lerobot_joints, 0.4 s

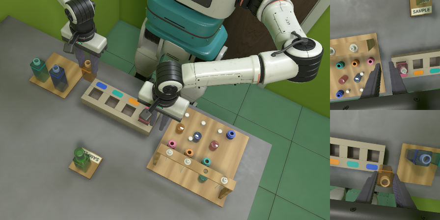R joints 86 44 -85 113 -92 94 -114, 413 -169 125, 0 0 -100, 6 -100 0, 38. L joints 112 29 -114 94 -71 77 -118, 482 138 158, -1 0 -100, 6 -100 0, 21. Torso joints 377. Base. Camera 869 256 1008, -46 -13 -88, -49 86 13
{"right_j1.pos": 85.8, "right_j2.pos": 43.8, "right_j3.pos": -84.5, "right_j4.pos": 113.1, "right_j5.pos": -91.8, "right_j6.pos": 93.6, "right_j7.pos": -114.4, "right_grip.pos": 29, "left_j1.pos": 112.1, "left_j2.pos": 29.3, "left_j3.pos": -114.0, "left_j4.pos": 93.5, "left_j5.pos": -70.9, "left_j6.pos": 77.0, "left_j7.pos": -118.4, "left_grip.pos": 16, "t1.pos": 376.6, "forward.pos": 0.0, "left.pos": 0.0, "turn_left.pos": 0.0}

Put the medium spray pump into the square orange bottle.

{"right_j1.pos": 87.8, "right_j2.pos": 26.7, "right_j3.pos": -84.7, "right_j4.pos": 103.1, "right_j5.pos": -91.0, "right_j6.pos": 94.4, "right_j7.pos": -107.3, "right_grip.pos": 26, "left_j1.pos": 113.0, "left_j2.pos": 32.8, "left_j3.pos": -115.0, "left_j4.pos": 83.4, "left_j5.pos": -69.2, "left_j6.pos": 81.0, "left_j7.pos": -131.7, "left_grip.pos": 20, "t1.pos": 377.7, "forward.pos": -0.1, "left.pos": 0.0, "turn_left.pos": 0.0}
